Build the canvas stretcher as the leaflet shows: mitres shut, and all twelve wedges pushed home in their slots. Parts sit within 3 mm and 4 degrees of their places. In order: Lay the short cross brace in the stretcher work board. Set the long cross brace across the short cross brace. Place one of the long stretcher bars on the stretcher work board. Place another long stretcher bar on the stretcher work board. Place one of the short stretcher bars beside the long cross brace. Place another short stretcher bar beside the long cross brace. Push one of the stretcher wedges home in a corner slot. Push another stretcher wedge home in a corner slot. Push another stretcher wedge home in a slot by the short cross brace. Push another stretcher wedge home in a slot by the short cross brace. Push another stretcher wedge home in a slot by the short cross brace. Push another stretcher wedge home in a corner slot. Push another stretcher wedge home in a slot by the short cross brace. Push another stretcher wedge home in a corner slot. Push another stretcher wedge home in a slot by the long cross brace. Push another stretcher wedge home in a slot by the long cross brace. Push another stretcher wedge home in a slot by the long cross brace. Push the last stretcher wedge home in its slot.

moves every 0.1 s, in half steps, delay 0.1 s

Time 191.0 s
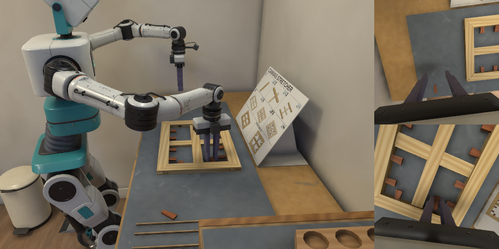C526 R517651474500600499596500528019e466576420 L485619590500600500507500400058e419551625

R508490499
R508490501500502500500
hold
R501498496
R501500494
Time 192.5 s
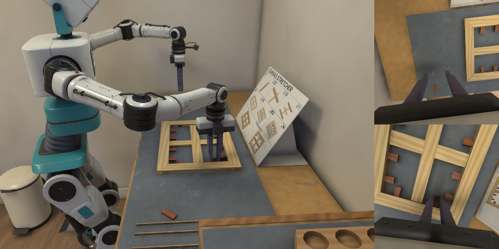C526 R519649469500600499599501516019e466575419 L486619590500600500507500400058e419551625

R503500494500518500500
R503502494498514500500
R503500496500508500500
R500500498500504500509
R500500498
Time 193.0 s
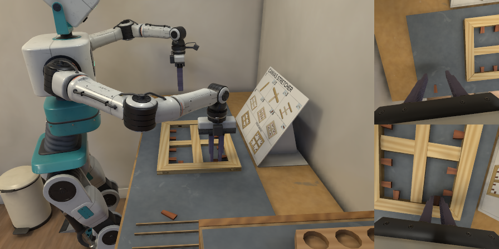C526 R520649468499600499600501503019e465575418 L486619590500600500507500400058e419551625

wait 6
R500500500500500500510
R500500500500500500506
hold
hold
hold
hold
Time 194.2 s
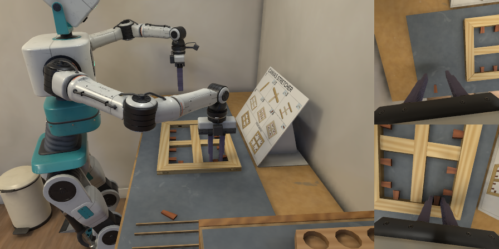C526 R520649468499600499600501503025e465575418 L486619590500600500507500400058e419551625

R500496500
R500488500
R499478496
R494468491500496500500
R486466477500490500500
R477468461500482500500
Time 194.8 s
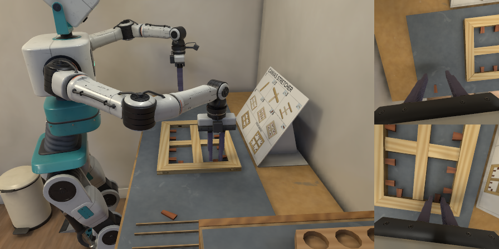C526 R520645467500600499600501504025e465574417 L486619590500600500507500400058e419551625

R464478441502474500500
R453490422502466502500
R447498413500462502500
R446500409500460500500
R444500408500460502500
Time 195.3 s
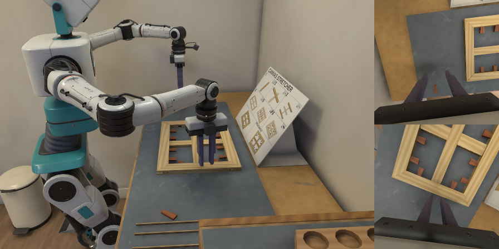C526 R509640449500600499595500531025e452570401 L486619590500600500507500400058e419551625

R442500408500460502500
R446500409500460502500
R444500406500460502500
R446500409502460500500
R447502411500462500500
